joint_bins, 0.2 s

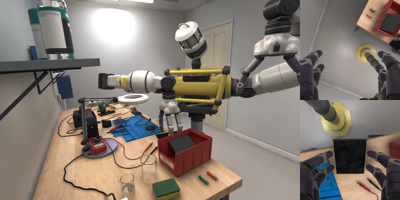R joints 103 29 -90 128 -77 88 -123, 435 -100 41, 0 0 -100, 74 67 0, 128, tips 30 -77 234, 29 77 234, -29 76 234, -29 -77 235. L joints 137 57 -97 112 -53 110 -40, 480 400 351, 0 0 -100, -17 -99 0, 202, tips 29 117 235, 29 -117 235, -29 -117 235, -29 117 235. Torso joints 568. Camera 1323 228 498, -86 -45 -23, -45 89 -6

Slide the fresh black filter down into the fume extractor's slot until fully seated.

126 128 127 128 125 127 128 153 128 130 128 128 126 128 128 126 128 128 131 128 128 128 128 128 128 128 128 255 128 128 128 128 128 128 128 128 128 128 128 128 128
